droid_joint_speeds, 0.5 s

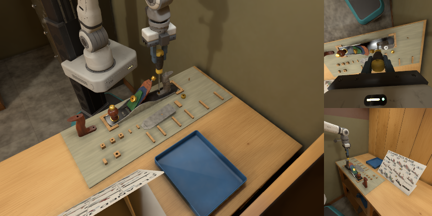R joints 7 6 102 0 73 18, 500 -53 1031, 0 -1 -100, 42 91 -1, 31. Torso joints 367. Camera 893 -594 1510, -38 54 -75, 81 58 1

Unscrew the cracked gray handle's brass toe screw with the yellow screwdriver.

[0.00, -0.02, 0.04, 0.01, -0.03, 0.06, 0.80, 0.000]
